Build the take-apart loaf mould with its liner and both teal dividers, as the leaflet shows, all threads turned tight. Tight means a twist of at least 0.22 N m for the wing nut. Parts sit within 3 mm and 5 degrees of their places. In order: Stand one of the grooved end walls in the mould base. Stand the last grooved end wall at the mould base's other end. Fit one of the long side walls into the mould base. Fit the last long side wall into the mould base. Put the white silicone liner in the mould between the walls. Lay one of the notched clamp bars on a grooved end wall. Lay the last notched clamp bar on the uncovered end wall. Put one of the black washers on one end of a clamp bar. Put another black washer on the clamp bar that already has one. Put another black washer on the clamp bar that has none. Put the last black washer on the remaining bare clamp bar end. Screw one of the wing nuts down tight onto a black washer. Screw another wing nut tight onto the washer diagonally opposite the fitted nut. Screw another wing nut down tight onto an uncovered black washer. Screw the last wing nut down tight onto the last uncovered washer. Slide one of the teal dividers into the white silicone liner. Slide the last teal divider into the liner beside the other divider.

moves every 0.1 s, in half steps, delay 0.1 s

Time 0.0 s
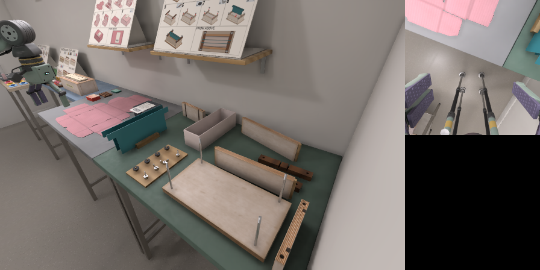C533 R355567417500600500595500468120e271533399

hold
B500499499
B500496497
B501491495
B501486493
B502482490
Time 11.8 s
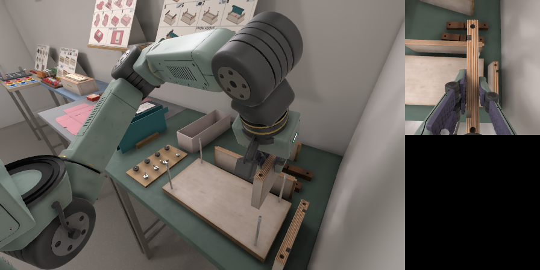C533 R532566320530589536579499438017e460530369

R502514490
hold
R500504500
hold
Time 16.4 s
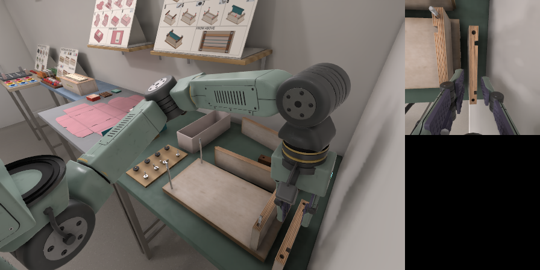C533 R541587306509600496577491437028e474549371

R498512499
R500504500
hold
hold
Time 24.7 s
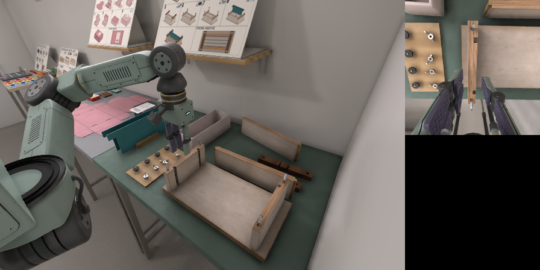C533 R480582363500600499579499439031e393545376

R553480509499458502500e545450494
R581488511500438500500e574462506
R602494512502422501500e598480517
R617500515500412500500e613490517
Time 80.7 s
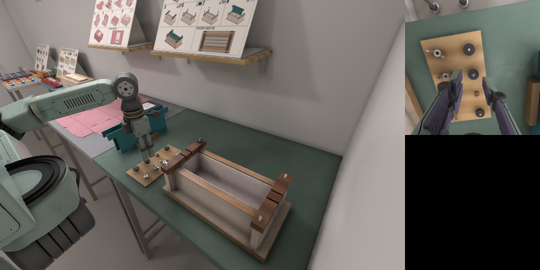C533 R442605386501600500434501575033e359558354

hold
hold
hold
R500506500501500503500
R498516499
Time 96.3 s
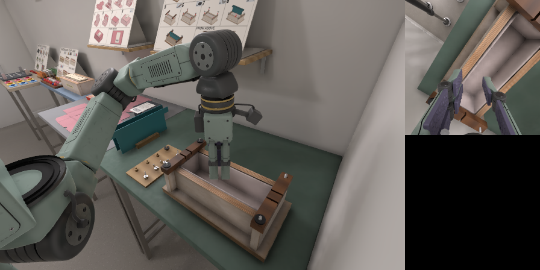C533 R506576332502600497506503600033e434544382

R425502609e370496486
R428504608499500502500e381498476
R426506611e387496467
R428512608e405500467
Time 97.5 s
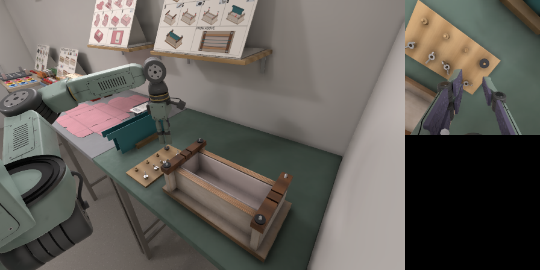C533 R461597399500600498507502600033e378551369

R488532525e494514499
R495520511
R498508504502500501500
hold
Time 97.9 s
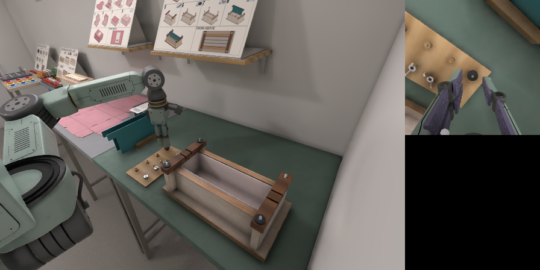C533 R458605406500600499506501600033e376555369

hold
hold
R503508499
R501516498
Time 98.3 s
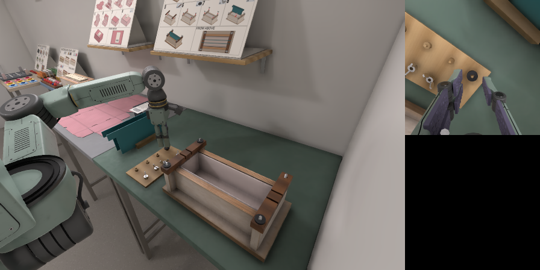C533 R458605406500600500506500600033e376555369

R500524500
R500526500
R500522500
R500514500
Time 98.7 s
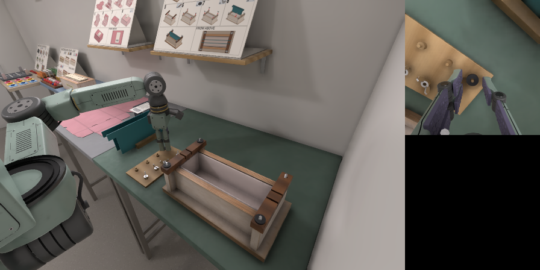C533 R458610406500600500506500600033e376557369

hold
R500502500
R500500500500500500467
hold
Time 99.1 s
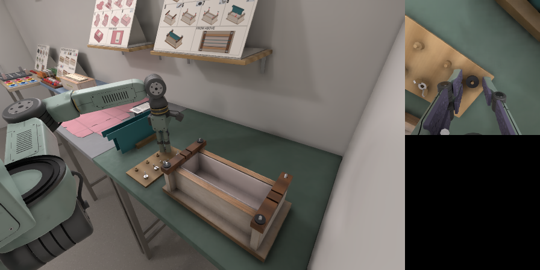C533 R458612406500600500506500600033e375558369

hold
hold
hold
hold
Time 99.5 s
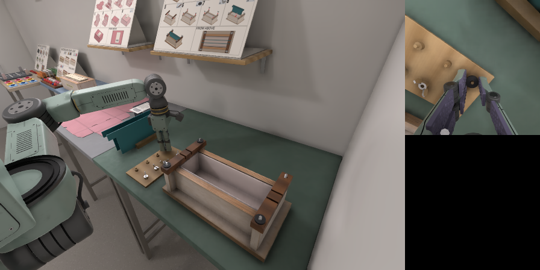C533 R458611406500600500506500600020e375558369

hold
hold
hold
hold
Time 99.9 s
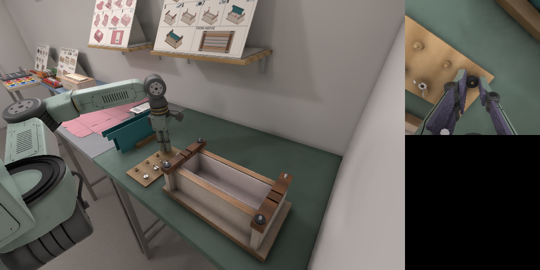C533 R458611406500600500506500600019e375558369

R501490498
R504476495
R517462486
R537450473498500499500
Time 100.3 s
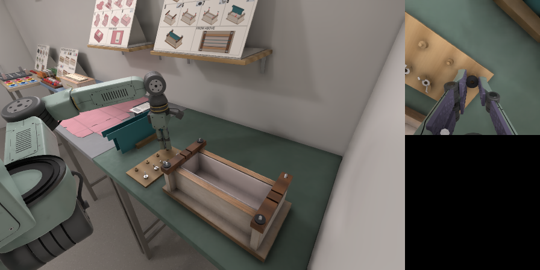C533 R459608405500600500506500600019e376557369

R555434457
R566422447496502498500
R573418442
R577418439496500498500
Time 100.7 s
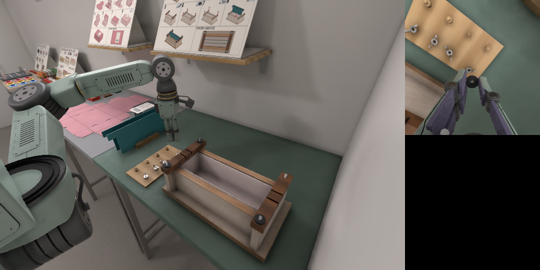C533 R471592395501600498506501600019e383548372

R582430437497500497500
R587446432
R594466427498500499500
R599482420e599490524
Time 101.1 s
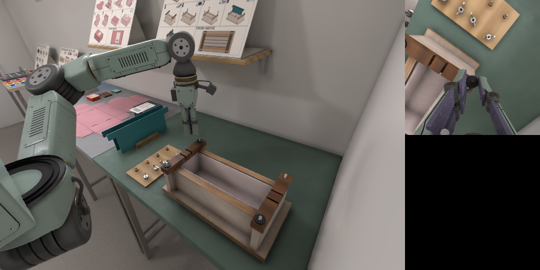C533 R490578380502600497506503600019e399538375

R599492420500500500500e604500522
R601496419502500501500e613504517
R601498419e619508509
R604502418503500499500e617498495
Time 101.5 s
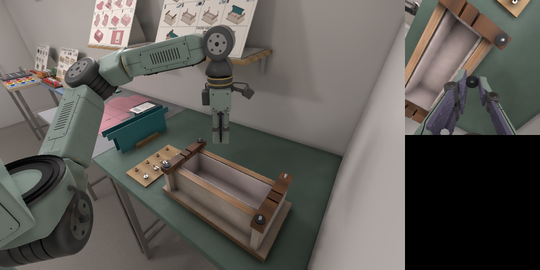C533 R512576363501600498506502600019e422536379

R604502418e615488481
R601500419503500499500e619508480
R591504428e612516477
R580508438e591506470
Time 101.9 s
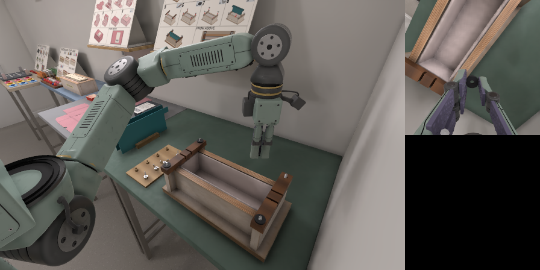C533 R535576345500600499507501600019e449536376

R562508452501500498500
R545510466
R523516484
R509518495
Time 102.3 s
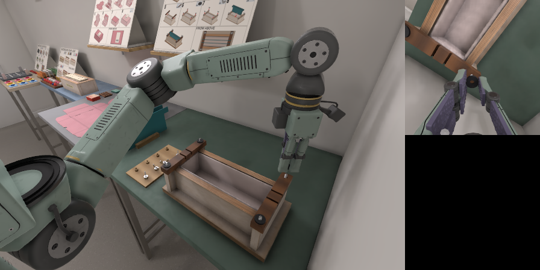C533 R547579335500600500506500600019e466537370

R502512501
hold
hold
hold
R500506500
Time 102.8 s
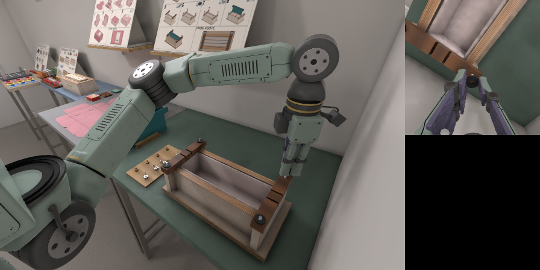C533 R548581335500600500506500600019e466538370

R500512500501500503500
R502512501
R502512501
R500516500
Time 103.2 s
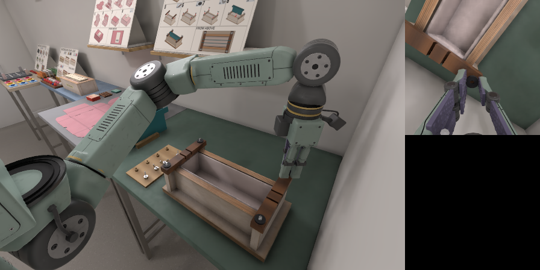C533 R548583335499600500506500600019e467539370

R498518499
R499514502
R501508503
R500502500
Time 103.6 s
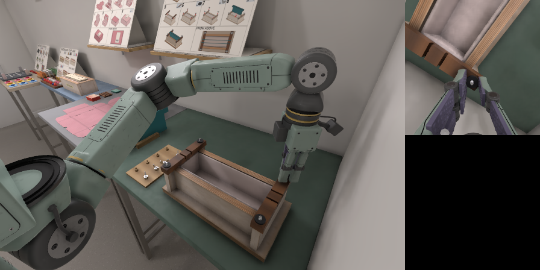C533 R548586335499600500506500600019e467540371

hold
hold
hold
R500500500500500500511
hold
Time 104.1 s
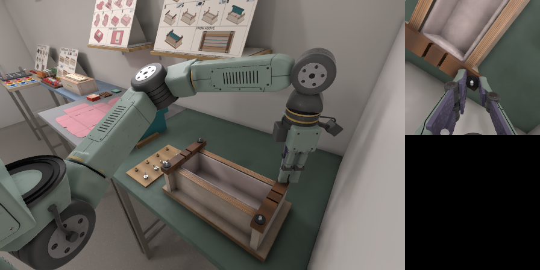C533 R548586335499600500506500600019e467540371

hold
hold
hold
hold
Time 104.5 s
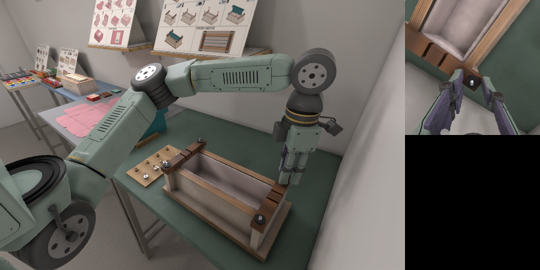C533 R548586335499600500506500600030e467540371

R500494500
R500482500
R497470503500496500500
R487466509498492499500
R469470523498482499495
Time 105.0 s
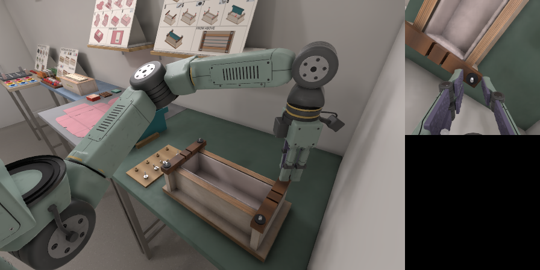C533 R548583335499600500505500600030e467538370

R448474540498470499500
R430480556498462499500
R413490570497454501500
R404496574497450501500
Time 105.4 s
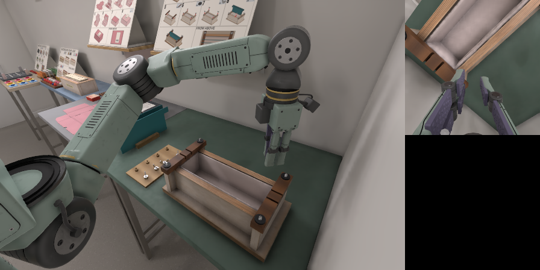C533 R537577343501600499484501599025e453535374

R402498578497448501500
R403500576497448501500
R404502574498448504500
R403502576498448504500e396506496
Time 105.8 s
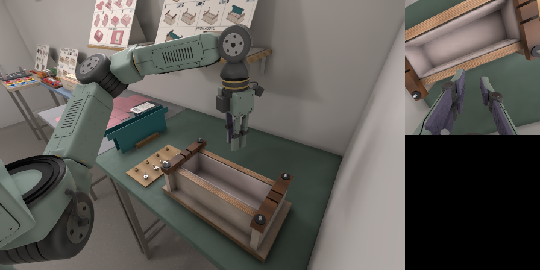C533 R516576360502600497448503586025e428534378

R403502576497450503500
R404508574498448504500
R409516572498448504500
R420530564500450504500
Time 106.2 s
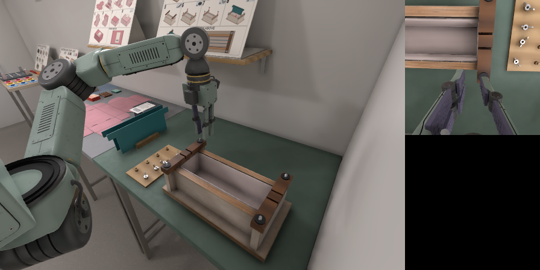C533 R494577376502600496419504558025e405535375

R431546554501454503500
R442562544503458503500e449522487
R447576539505456504500e455550501
R459574532504462502500e464552505
